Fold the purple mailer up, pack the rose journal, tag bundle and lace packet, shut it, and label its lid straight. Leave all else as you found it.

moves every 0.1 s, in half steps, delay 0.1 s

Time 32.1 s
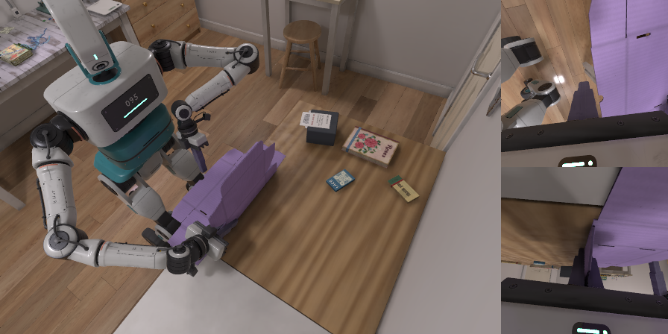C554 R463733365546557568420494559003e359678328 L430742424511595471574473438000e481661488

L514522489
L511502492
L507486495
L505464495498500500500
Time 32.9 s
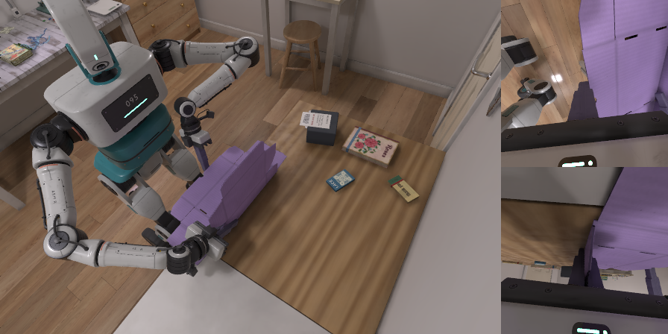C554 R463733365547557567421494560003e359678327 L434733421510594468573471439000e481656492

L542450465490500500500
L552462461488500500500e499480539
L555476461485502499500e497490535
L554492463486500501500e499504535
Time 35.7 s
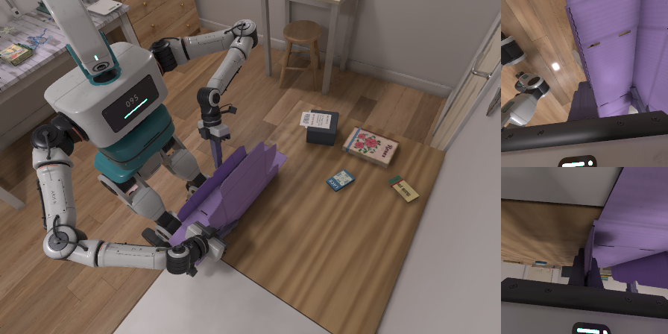C554 R463733365547557567421495560003e358678327 L448724416496591458569472433000e480650510

L496508523495516527500
L496508521495516525500
L499504515497510515500
hold
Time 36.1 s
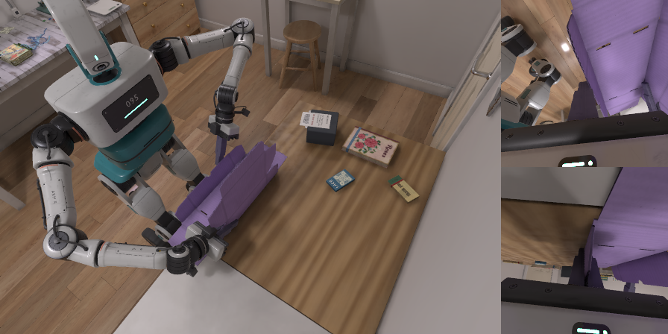C554 R463733365547557567420495560003e358678327 L447725421474587457565483426000e478654522

hold
hold
R494516503500498500500
L503504504498500500500
L517512525489500504500
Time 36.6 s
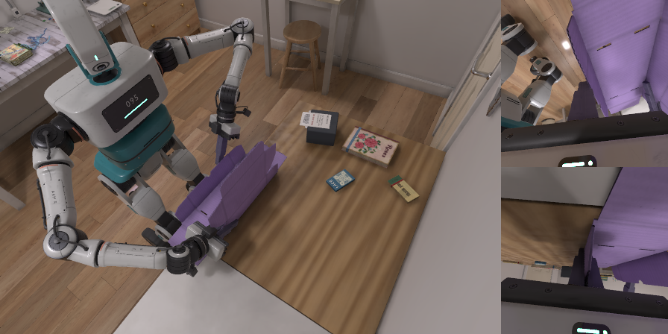C554 R463733365547557567420495560003e358678327 L447725421473586457564483425000e477655523

L534522550479500508500
L541526561475500509500
L538524560477498507500
L539526552481498506500
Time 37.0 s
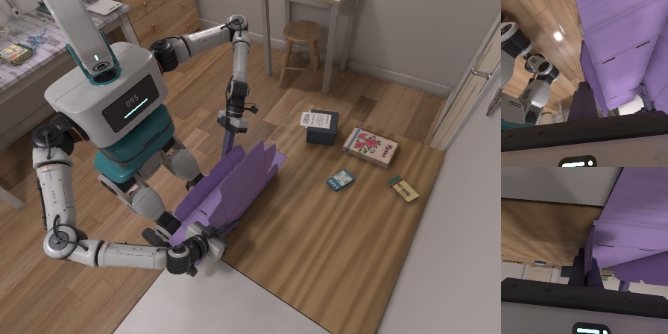C554 R463733365547557567420495560003e358678327 L452728430469578446565476428000e469659539

R494516501 L536524538485500505500
L536510515493502504500
L538494497500506500500
L540486484502508498500
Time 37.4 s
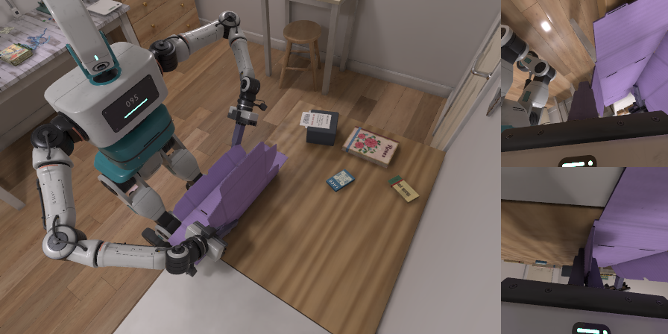C554 R463733365548556567421495560003e358679327 L461732438467571437566470431000e463660548

L541484480504508497500e526494468
R496516501 L534486477504508497500e529492462
L525488473504508497500
L520488466506510497500
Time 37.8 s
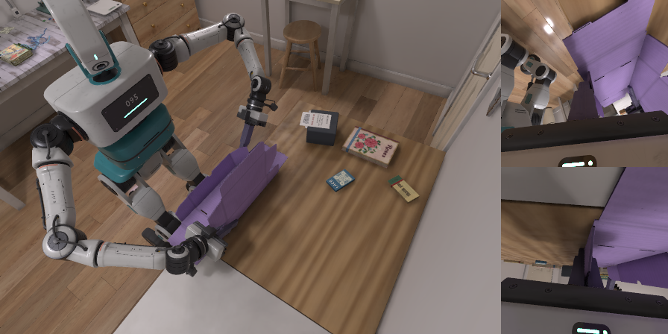C554 R463733365548556567421495561003e358678327 L469729434464572441561470426000e469660540

L516484456506512497500
L504488448506514497500
L490490441506514497500
L475496444506516497500
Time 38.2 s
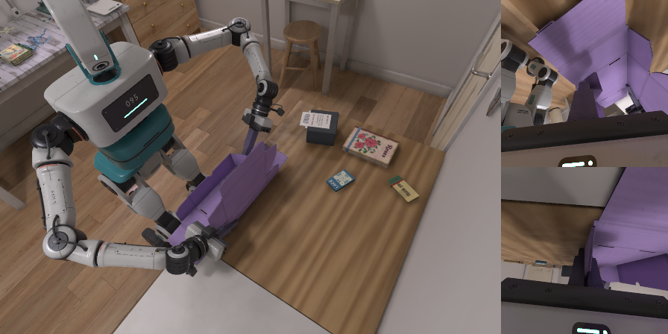C554 R463733365548556567421495561003e358678327 L471726425460575447553472420000e474659530

L460502451506518497500
L444510462506518499500
L440510475506518499500
L474484501500510498500
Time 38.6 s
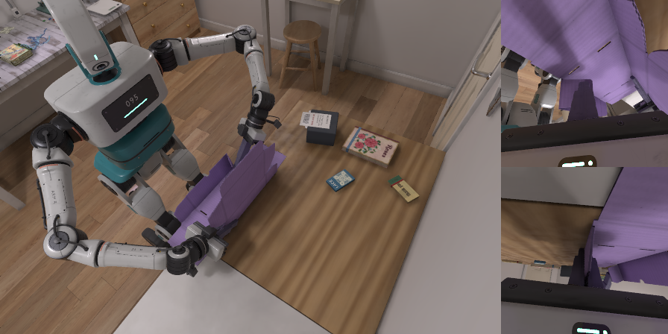C554 R463733365547556568420495560003e358678327 L462726415455578457541475412000e479659516

L514456520491500496500e491478538
L526458519491498496500
L520472506495500497500
L519480494498502498500
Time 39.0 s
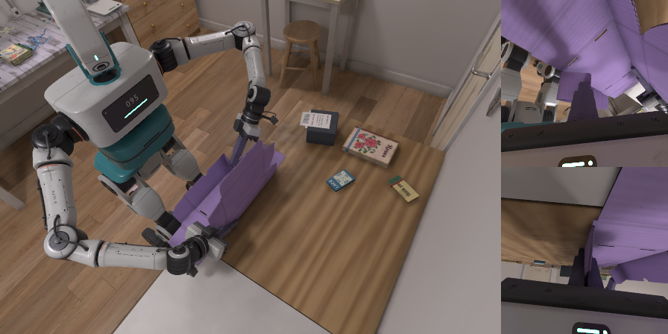C554 R463733365547557568420495559003e359679327 L461720417456578456537471412000e478656520

L524480489498502498500
L538476488495504495500
L555472491492506491500
L571482510490506490500
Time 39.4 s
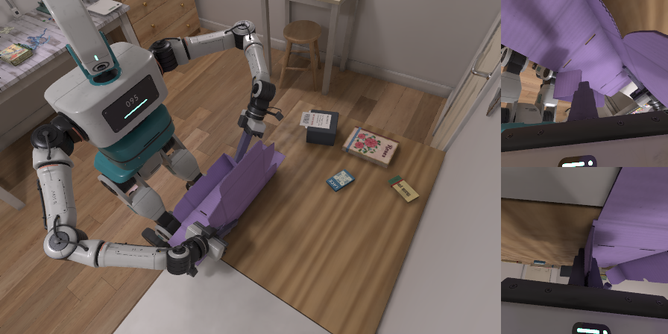C554 R463733365547557568420495559003e359679327 L467714415457578454535468412000e479655518

L583496531488504490500
L594502543484504491500
L596506542484504489500
L591514527484506489500e498512502
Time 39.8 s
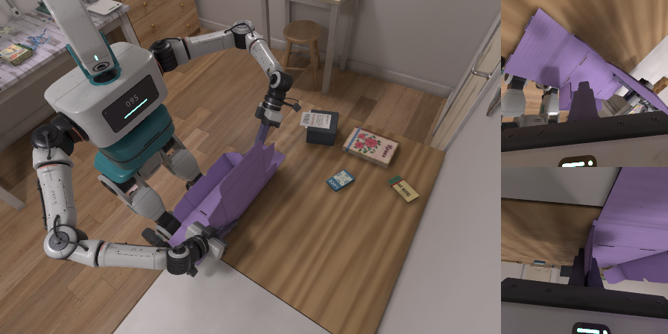C554 R463733365547557568420495559003e359679327 L485712420461576448529457415000e478657522

L583526506486508489500e506516478
L571540480486508491500e513524453
L557548460488508492500e516526436
L538544456490508492500
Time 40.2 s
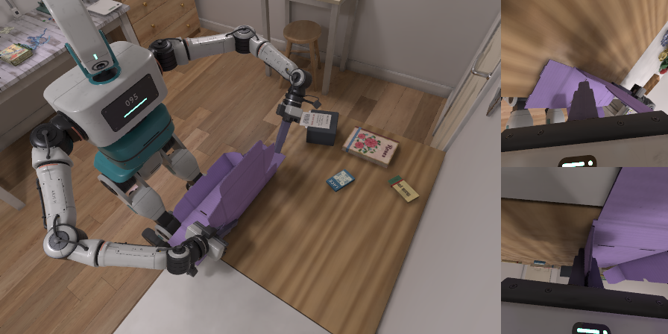C554 R463733365547557568420495560003e359678328 L504717422463572441520445419000e479661518

L522534457493508493500
L500524459495506495500
L484516458497504494500
L475512466499502494500
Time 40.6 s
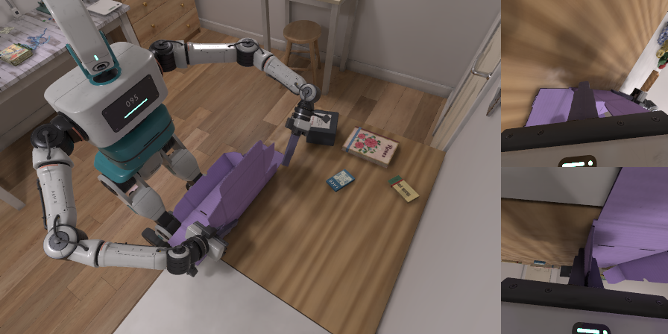C554 R463733365547557568420495560003e359678327 L508725413463570439513439422000e480666506

L473510477499502494500
L475504497496502493500
L474500515496500491500
L470500526496500489500
